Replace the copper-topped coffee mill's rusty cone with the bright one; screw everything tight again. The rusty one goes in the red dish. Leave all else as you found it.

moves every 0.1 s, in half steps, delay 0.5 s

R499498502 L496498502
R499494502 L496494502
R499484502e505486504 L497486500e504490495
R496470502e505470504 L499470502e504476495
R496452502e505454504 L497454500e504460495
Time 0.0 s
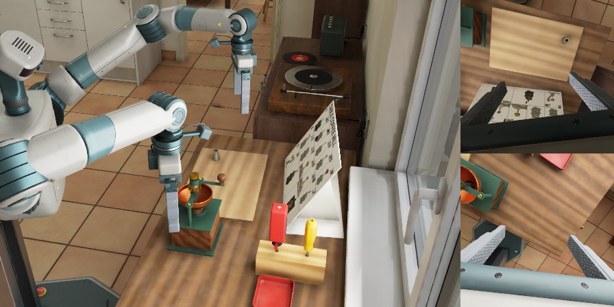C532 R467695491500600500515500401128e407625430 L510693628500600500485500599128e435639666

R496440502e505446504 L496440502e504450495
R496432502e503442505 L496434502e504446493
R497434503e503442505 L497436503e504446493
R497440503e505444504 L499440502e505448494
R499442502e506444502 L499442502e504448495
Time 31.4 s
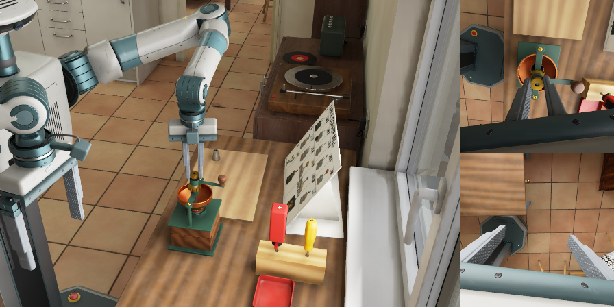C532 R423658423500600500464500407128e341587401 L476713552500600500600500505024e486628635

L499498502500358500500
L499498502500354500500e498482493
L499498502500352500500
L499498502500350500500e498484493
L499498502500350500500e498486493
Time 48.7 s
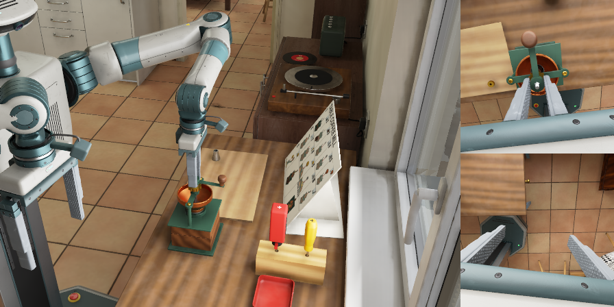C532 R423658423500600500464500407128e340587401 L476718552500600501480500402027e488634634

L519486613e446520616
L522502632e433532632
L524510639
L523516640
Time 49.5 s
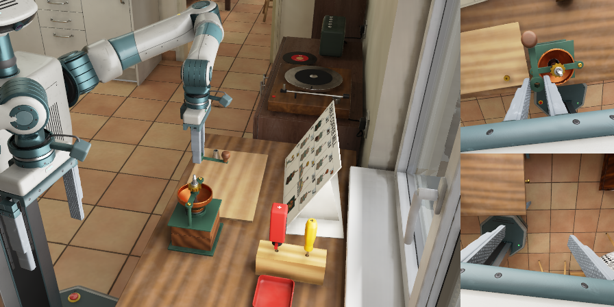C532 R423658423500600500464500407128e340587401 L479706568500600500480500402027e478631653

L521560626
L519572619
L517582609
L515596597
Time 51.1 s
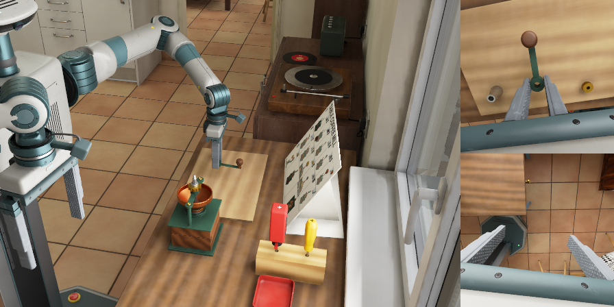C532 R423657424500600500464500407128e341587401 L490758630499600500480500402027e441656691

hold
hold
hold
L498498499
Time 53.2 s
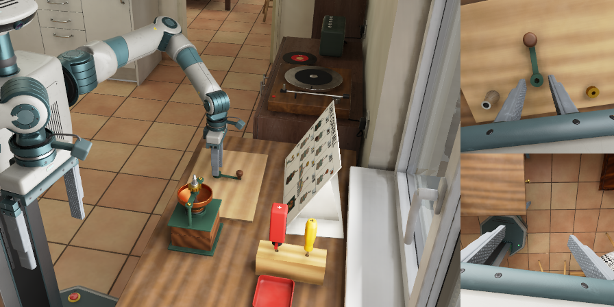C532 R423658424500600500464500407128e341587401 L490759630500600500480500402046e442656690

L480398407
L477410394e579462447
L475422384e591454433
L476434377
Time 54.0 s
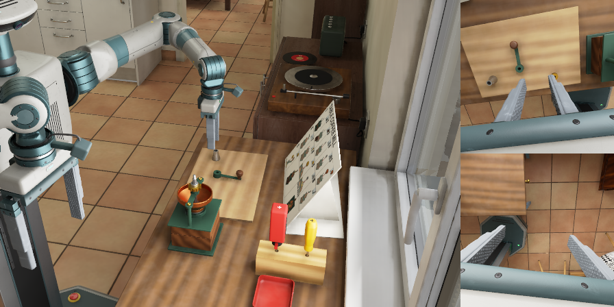C532 R423658424500600500464500407128e341587401 L487722612500600500480500402046e447650687

L472478363e590454369
L472484363e583458366
L472488366e574464364
L475492381
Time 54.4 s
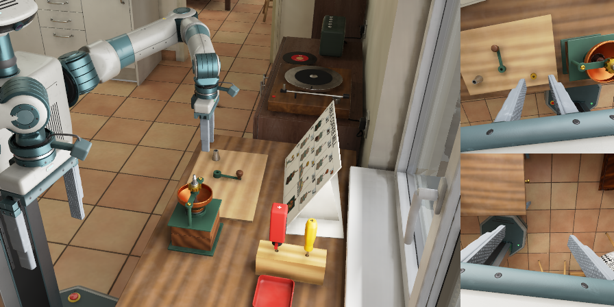C532 R423657423500600500464500407128e341587401 L483713592500600500480500402039e463643674

L478494408
L485496440
L492498469
hold
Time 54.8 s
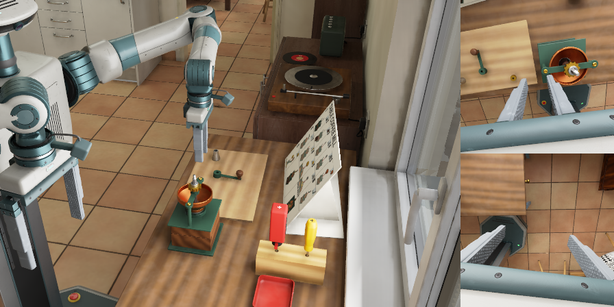C532 R423658423500600500464500407128e341587401 L479709570500600501480500402040e478635654

hold
hold
hold
hold
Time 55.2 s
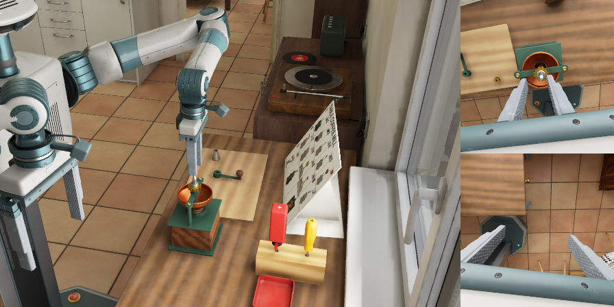C532 R423658423500600500464500407128e341587401 L476708553500600500480500402040e486631637

hold
L497498503
hold
hold
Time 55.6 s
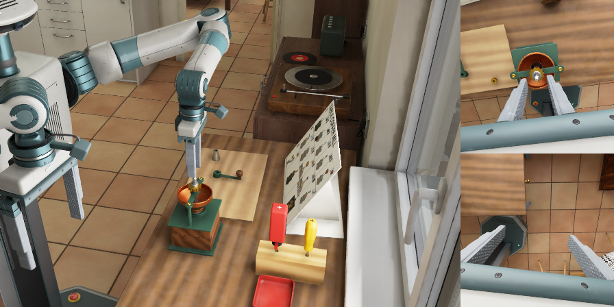C532 R423658423500600500464500407128e340587401 L476708551500600500480500402040e487631635

L499516504
L499534504
L498554506
L497562503
L497554503
L499540502
L499520502501500498500
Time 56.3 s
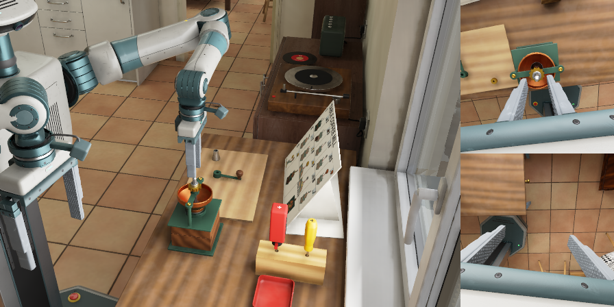C532 R423658423500600500464500407128e340587401 L476709552500600500480500402040e487632636

hold
hold
hold
hold
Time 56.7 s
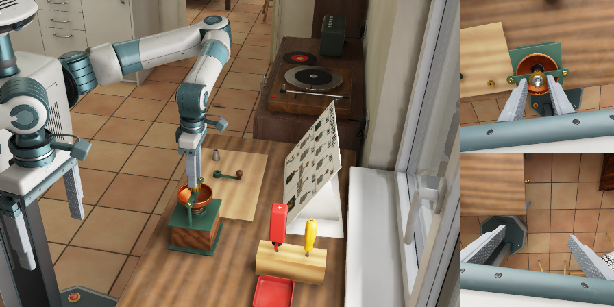C532 R423658423500600500464500407128e340587401 L476718552499600500480500402040e488637635

L499498502500500500472
hold
hold
hold
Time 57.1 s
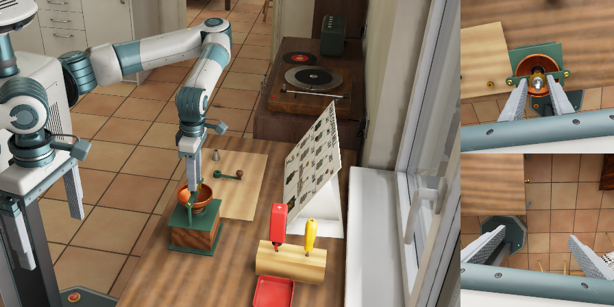C532 R423658423500600500464500407128e340587401 L476720552500600500480500402040e488639635

L499492502
L499480502
L499458502e496474502
L499434502e492460506
L507424514e484454518
L521434531
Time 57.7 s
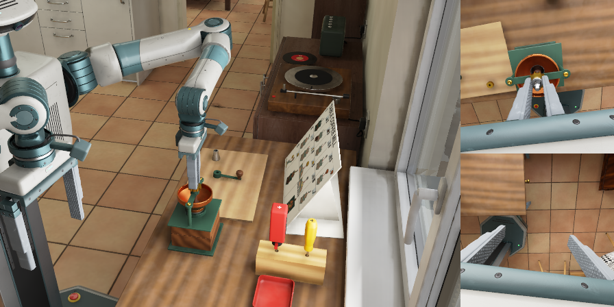C532 R423658423500600500464500407128e340587401 L476720552500600500480500402021e488639635

L542456559
L564480589
L581500608
L588518619
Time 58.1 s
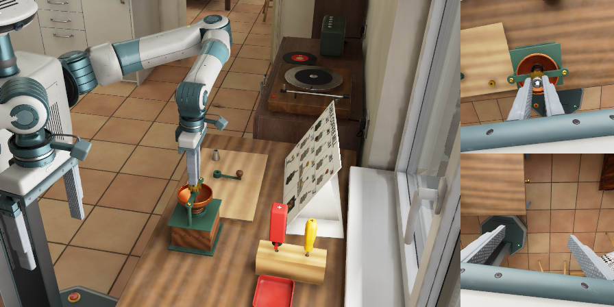C532 R423658423500600500464500407128e340587401 L476715552500600501480501402021e488635635

L586534618e448540595
L583548615e451536579
L578564609
L573580602
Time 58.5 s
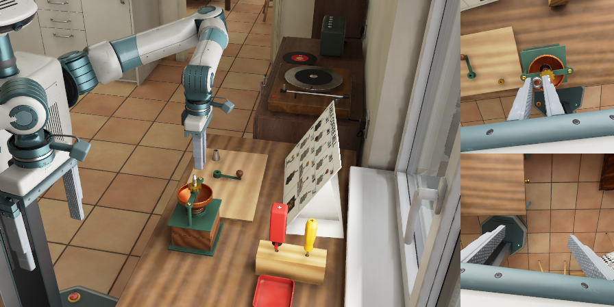C532 R423658423500600500464500407128e340587401 L481707559500600500480500402021e483632644

L565598590
L557614578
L546626563
L535636548500500497500e498546506
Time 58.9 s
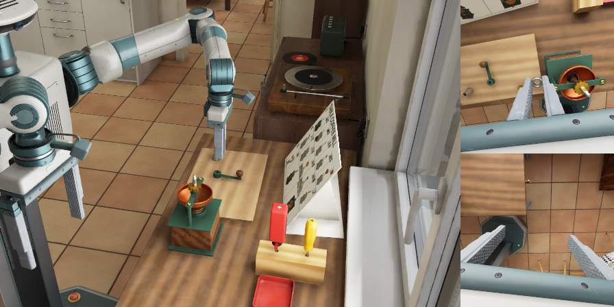C532 R423657424500600500464500407128e340587401 L496711578499600500480500402021e474639660

L524642534e508544494
L515646523
L508638512
L503620505
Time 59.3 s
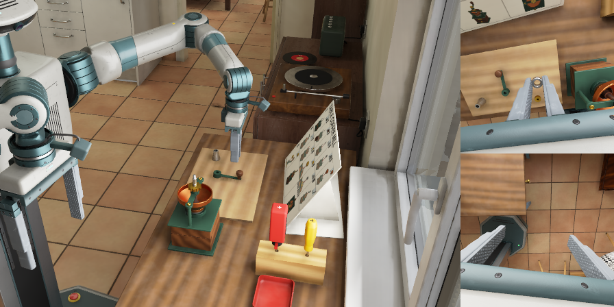C532 R423657423500600500464500407128e340587401 L507725593499600500480500402021e469646668

L499590502
L497560500
L497534500
hold
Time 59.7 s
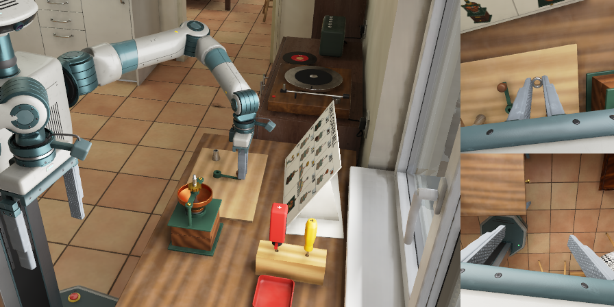C532 R423658423500600500464500407128e341587401 L512748600499600500480500402021e469654668

hold
hold
hold
hold
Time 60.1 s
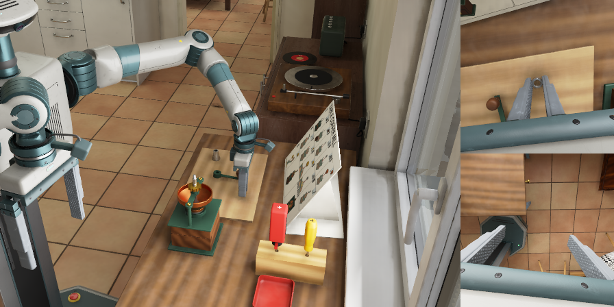C532 R423658423500600500464500407128e340587401 L513765601500600500480500402021e471660665

hold
L498498499
L500498497
hold
L498498499
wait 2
L497498500500500500519
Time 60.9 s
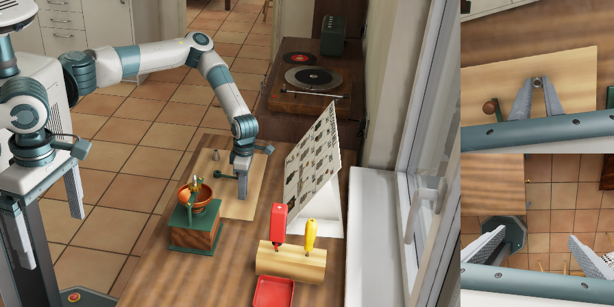C532 R423658423500600500464500407128e340587401 L513767601500600500480500402021e472661665

hold
hold
hold
L499494502
L499484502
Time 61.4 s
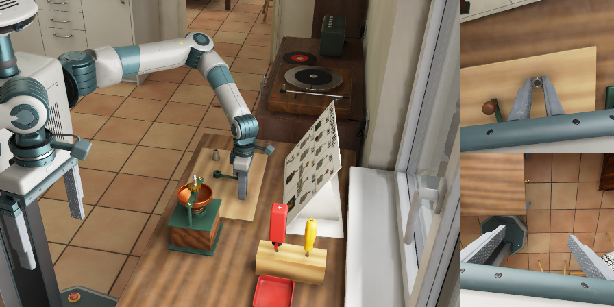C532 R423658423500600500464500407128e340587401 L513767600500600500480500402023e472661665

L500466500
L498442499
L497414497e490464515
L494384495e489454517
L489364488e487448515
L481356479e491452511
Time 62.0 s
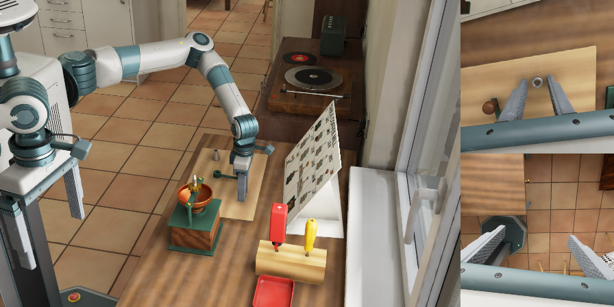C532 R423658423500600500464500407128e340587401 L513767601500600500480500402040e472661665

L470358464e497454503
Re506502500 L461364451e506452490
L449374436502500501514
L438388421
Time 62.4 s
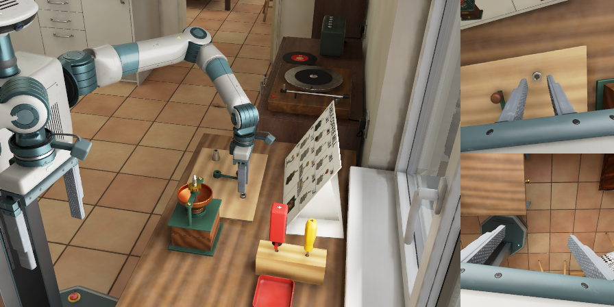C532 R423657424500600500464500407128e341587401 L513755600500600500480500402040e470656667

L427402409
L420420400
L415436393e549454424
L410452387499500502500e553456413
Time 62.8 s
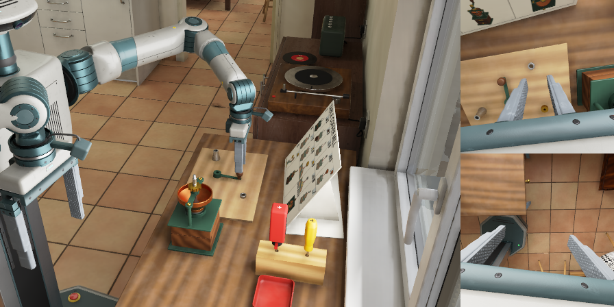C532 R423657424500600500464500407128e341586401 L509732595501600500480500402040e468648669

L410464384e555458402
L408474383e555464389
L418484396e548470394
L432492419
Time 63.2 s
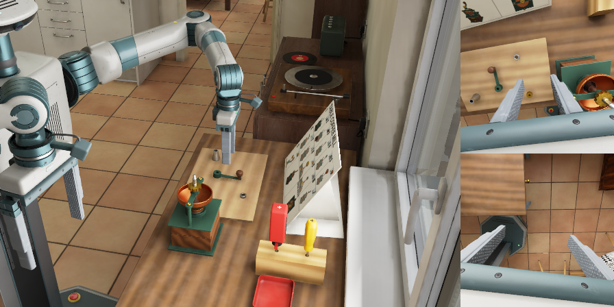C532 R423658423500600500464500407128e341587401 L499716582501600501480501402054e473642663

L455496448
L474498472
L488498490
hold
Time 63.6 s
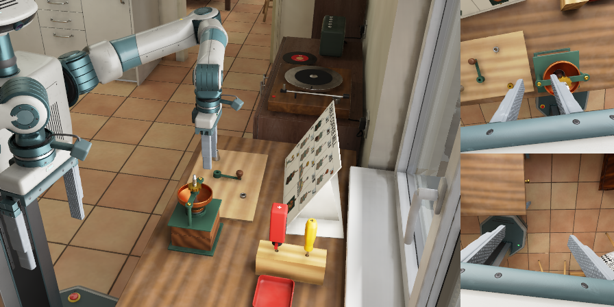C532 R423658423500600500464500407128e341587401 L485709563501600500480501402054e482634648

hold
hold
hold
hold
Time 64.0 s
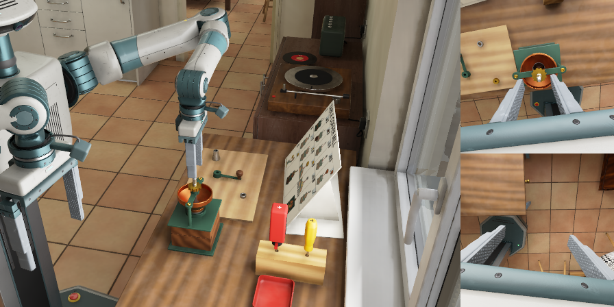C532 R423658423500600500464500407128e341587401 L476708552501600501480501402054e486631636

hold
L499498504
hold
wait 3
L499520502
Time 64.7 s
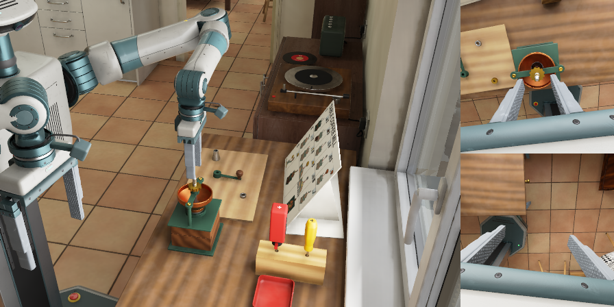C532 R423658423500600500464500407128e341587401 L476708552500600500480500402054e487631635

L500540500
L499566502
L500576500
L499566502
L497544500
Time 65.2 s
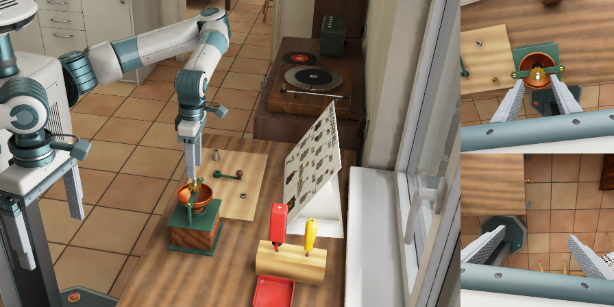C532 R423658423500600500464500407128e341587401 L476708552500600500480500402054e487631636

L499522502
hold
hold
hold
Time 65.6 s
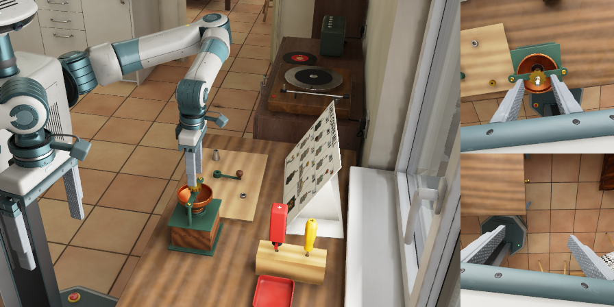C532 R423658423500600500464500407128e341587401 L476716552500600500480500402054e488637635

L499498502500500500472
hold
hold
hold
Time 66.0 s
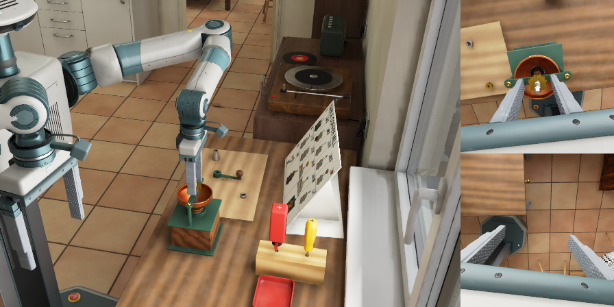C532 R423658423500600500464500407128e340587401 L476722552500600500480500402054e489640635

L499496502
L499482502e498484499
L499462502
L497434500
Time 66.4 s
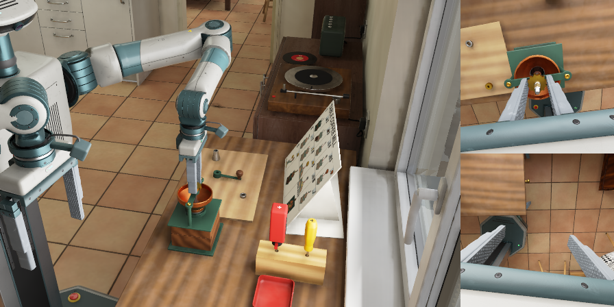C532 R423658423500600500464500407128e341587401 L476723552500600500480500402037e489640635

L502414504
L517416517
L538436535
L569468558
L593498576e468516575
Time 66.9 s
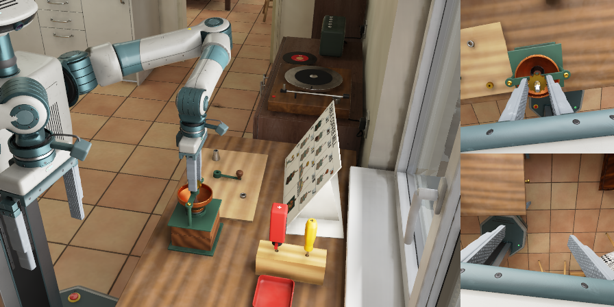C532 R423658423500600500464500407128e341587401 L476719552500600500480500402037e488639635

L605528587e468530575
L606552588e471538565
L597574580
L587596571
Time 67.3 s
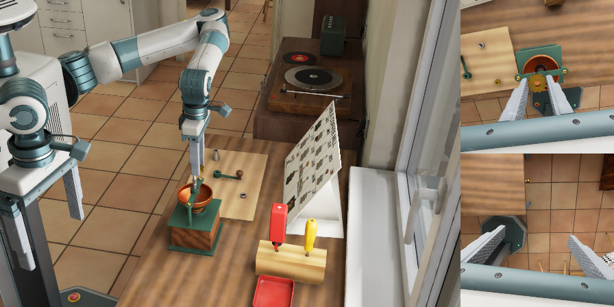C532 R423658423500600500464500407128e341587401 L480707555500600500480500402037e486633638

L570614560
L556628548
L543638536e503560503
L529646527e508560494
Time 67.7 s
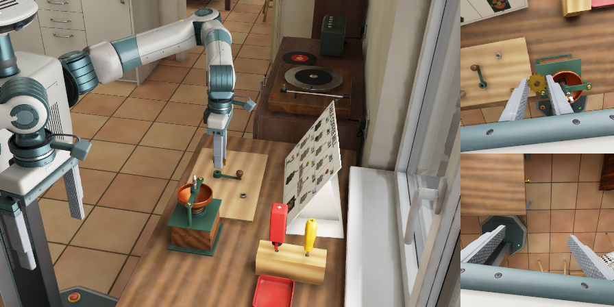C532 R423658423500600500464500407128e341587401 L496712568499600500480500402037e481636650

L519650518e510562485
L509648511e513562479
L505630504
L500608500
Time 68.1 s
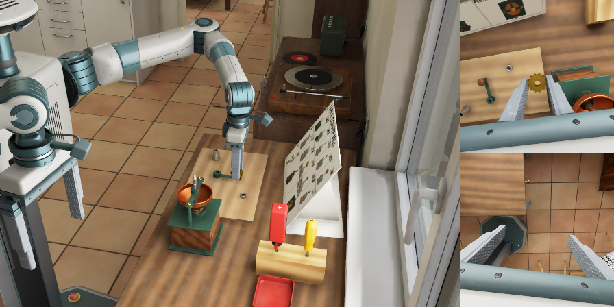C532 R423657423500600500464500407128e340587401 L508730577499600500480500402037e479646655

L498574499
L497548500
L497524500
hold
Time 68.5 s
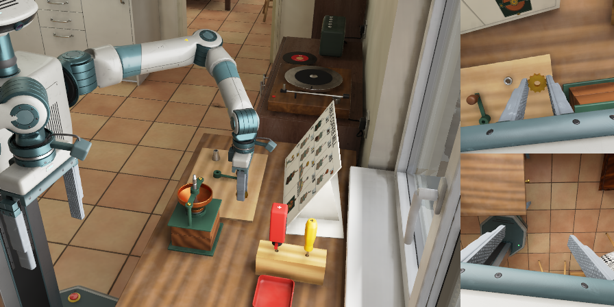C532 R423658423500600500464500407128e340587401 L511754581499600501480500402037e480655654

hold
hold
hold
hold
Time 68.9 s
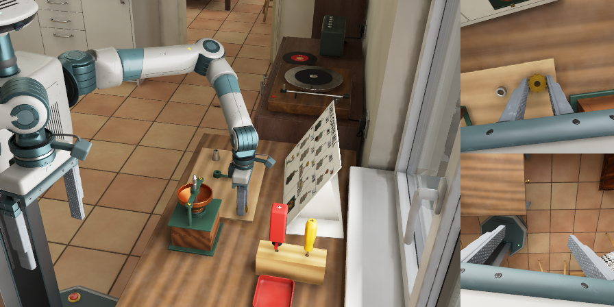C532 R423658423500600500464500407128e341587401 L512766581500600500480500402037e481662651

L498498499500500500517
hold
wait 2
L499494502
L499484502
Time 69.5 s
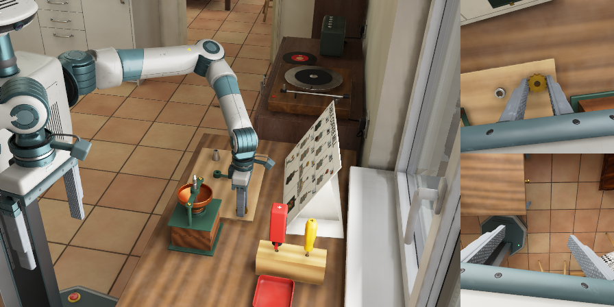C532 R423658423500600500464500407128e341587401 L511767581500600500480500402042e481663651

L499466502
L497442500
L498416499
Re507500501 L500388494e495448512
L502368488e496438505
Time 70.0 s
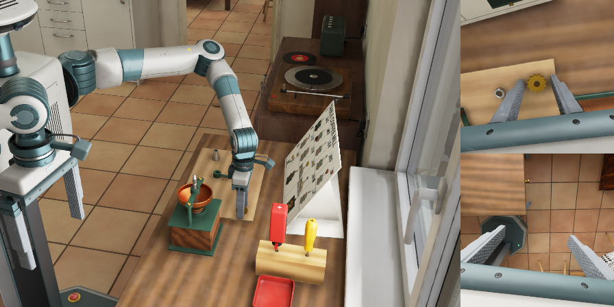C532 R423658423500600500464500407128e341587401 L511767580500600500480500402054e481663651

L506360481
L509360468
L515364455
L521372439
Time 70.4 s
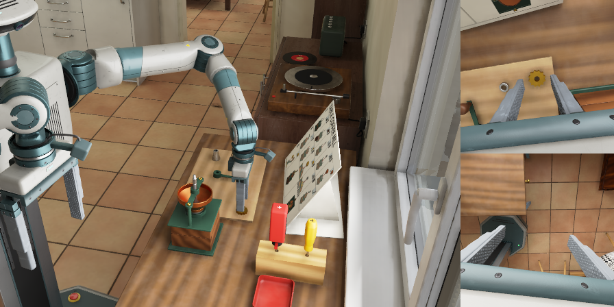C532 R423658423500600500464500407128e341587401 L512758580500600500480500402054e480660653

L526382423
L531394408500500500536e538446412
L536406396
L538420388
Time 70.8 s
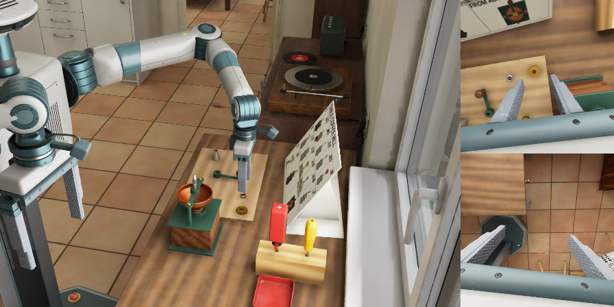C532 R423658423500600500464500407128e341587401 L513736577500600500480500402054e480650654

L540434379
L542448373
L545460370500498500500
L546470369
